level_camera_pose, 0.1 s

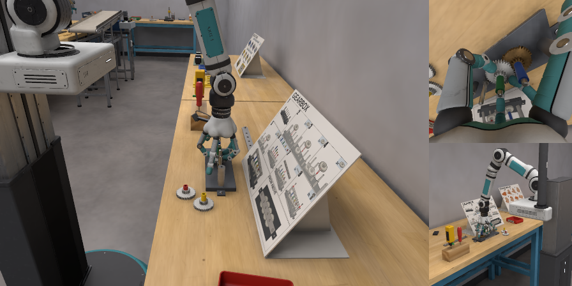R 30 476 854, -1 100 0, 100 1 4, 32, tips 0 -24 133, 112 -36 129, 14 19 133, -14 20 133, -109 -36 133. Base. Camera 1372, 2 44 90, 100 -3 0
R508619463499600500600501504032t500500500i500500500m500500500r500500500l500500500 B500500500

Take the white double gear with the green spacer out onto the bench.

R508619463499600500600501504027t500504500m498497500r502497500l497499497
